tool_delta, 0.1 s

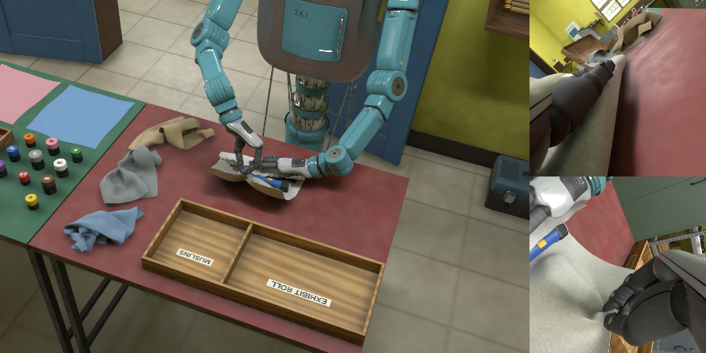R 10 1140 1170, -16 90 -41, 94 0 -35, 0, tips 14 45 122, 22 56 125, 5 51 122. L 111 1293 1276, -40 92 7, 91 40 -9, 30, tips 56 -104 74, 27 -143 97, 4 -153 102. Base. Camera 2025, 4 70 71, 100 -6 0

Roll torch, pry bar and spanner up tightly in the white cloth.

Rt503514494i498488495m500499500 L495499500500499501499t500499500i500500500m500500500 B500500500
